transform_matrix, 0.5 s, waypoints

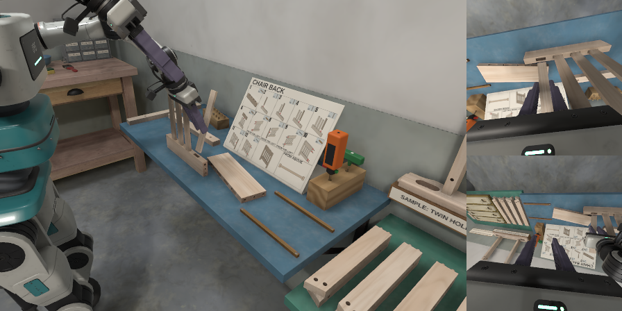R 446 -241 401, 61 -14 -78, -1 98 -19, 41. L 566 -11 158, 41 11 -91, -25 97 0, 27. Base. Camera 316 -904 563, 33 81 -49, 93 -38 1
right matrix: -0.789 -0.008 0.615 0.446 -0.122 0.982 -0.143 -0.241 -0.603 -0.188 -0.776 0.401; gripper: 0.041
left matrix: -0.877 -0.252 0.409 0.566 -0.227 0.968 0.111 -0.011 -0.424 0.004 -0.906 0.158; gripper: 0.027
base: 0.000 0.000 0.000

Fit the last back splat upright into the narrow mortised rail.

right matrix: -0.789 -0.008 0.615 0.446 -0.122 0.982 -0.143 -0.241 -0.603 -0.188 -0.775 0.401
left matrix: -0.875 -0.261 0.407 0.556 -0.235 0.965 0.114 -0.014 -0.423 0.004 -0.906 0.152; gripper: 0.000
